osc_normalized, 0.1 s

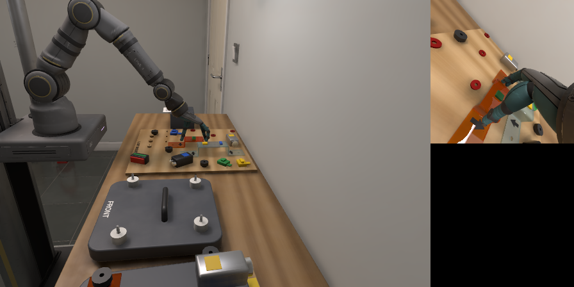R 539 3 42, 0 0 -100, 100 -1 0, 80, tips 13 -7 104, 18 85 106, 3 87 105. Base. Camera 478 -911 424, 14 90 -40, 99 -14 5

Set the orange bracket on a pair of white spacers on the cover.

[0.000, 0.000, 0.000, 0.000, 0.000, 0.000, -1.00, 0.000, 0.000, 0.000, 0.000, 0.000, 0.000, 0.000, 0.000, 0.000, 0.000, 0.000, 0.000]
